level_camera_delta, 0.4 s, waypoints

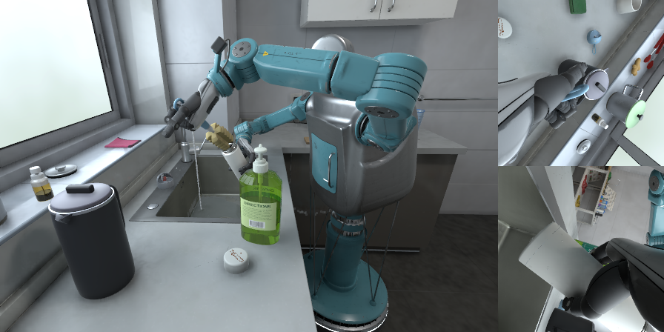R -53 386 879, -56 48 -68, 74 -8 -67, 43, tips 15 19 124, 21 77 125, 5 77 124. L -198 98 526, -100 -1 -2, 0 -95 32, 0, tips 65 -96 79, 23 -44 60, 5 -43 55. Base. Camera 695, -1 39 92, 100 1 0

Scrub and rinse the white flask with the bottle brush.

R501499501500500500486t503535489i499474493m500488497 L500499500500500500500t499500500i500497495m501495496 B500501500
